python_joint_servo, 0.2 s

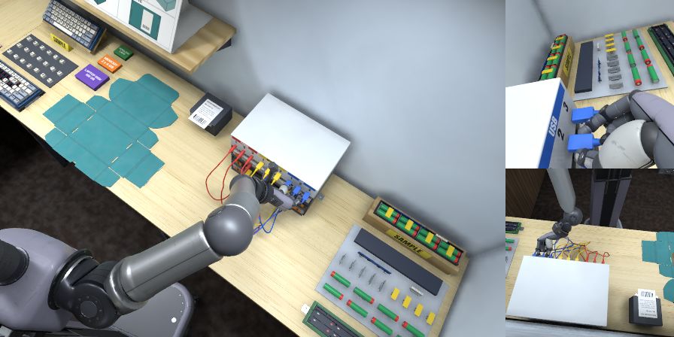R joints 131 43 4 102 52 58 41, 527 -447 187, 81 -30 -51, -49 -81 -30, 1, tips 6 30 102, 14 52 105, 5 36 57, -8 35 51. Torso joints 835. Base. Camera 81 -424 1130, 44 12 -89, 36 -93 5
arm.servo_j([2.288, 0.743, 0.075, 1.783, 0.908, 1.020, 0.723])
arm.gripper.move(0.001)
arm.move_thumb(0.006, 0.030, 0.102)
arm.move_index(0.014, 0.052, 0.105)
arm.move_middle(0.005, 0.036, 0.057)
arm.move_ring(-0.008, 0.035, 0.051)
torso.move(0.835)
base.move(0.000, 0.000, 0.000)

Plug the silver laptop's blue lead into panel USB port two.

arm.servo_j([2.285, 0.745, 0.075, 1.784, 0.904, 1.019, 0.727])
arm.gripper.move(0.015)
arm.move_thumb(0.016, 0.018, 0.105)
arm.move_index(0.013, 0.058, 0.105)
arm.move_middle(0.005, 0.036, 0.063)
arm.move_ring(-0.008, 0.034, 0.056)
